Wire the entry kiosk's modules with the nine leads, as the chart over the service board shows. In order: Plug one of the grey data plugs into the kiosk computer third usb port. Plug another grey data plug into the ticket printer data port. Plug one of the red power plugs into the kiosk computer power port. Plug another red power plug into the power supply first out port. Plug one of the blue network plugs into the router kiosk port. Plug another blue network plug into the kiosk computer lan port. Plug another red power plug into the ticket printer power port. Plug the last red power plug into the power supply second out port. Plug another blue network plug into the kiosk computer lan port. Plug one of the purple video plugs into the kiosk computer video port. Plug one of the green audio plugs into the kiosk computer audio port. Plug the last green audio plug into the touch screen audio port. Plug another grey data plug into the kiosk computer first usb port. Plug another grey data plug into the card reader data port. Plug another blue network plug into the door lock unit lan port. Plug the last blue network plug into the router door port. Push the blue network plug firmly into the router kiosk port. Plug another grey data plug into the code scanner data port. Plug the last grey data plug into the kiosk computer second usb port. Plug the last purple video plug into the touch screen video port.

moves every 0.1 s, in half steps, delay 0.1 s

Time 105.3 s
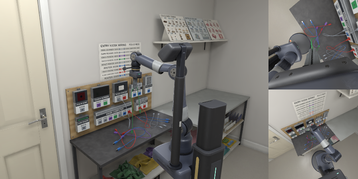C516 R499597602495600498461500592002e568556553

R476500473498546501500
R477500475498546501500
R477498475498546501500
R475498476500546500500
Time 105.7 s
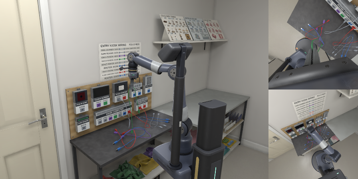C516 R493597596495600499494500600002e567556553

R475498476500548500500
R477498475498546501500
R477498475498546501500
R476500477498546501500
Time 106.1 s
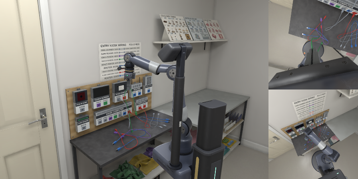C516 R487597591495600501529500596002e564556553

R474500478500546500500
R475500480500546500500
R475498480498546501500
R475498480499546503500
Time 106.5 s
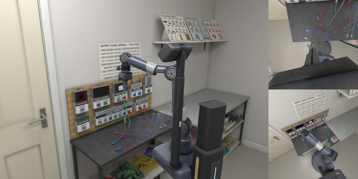C516 R481597586496600503561500580002e560557553

R473498481500546500500
R475498480500546500500
R478500483498540501500
R483498485498532501500
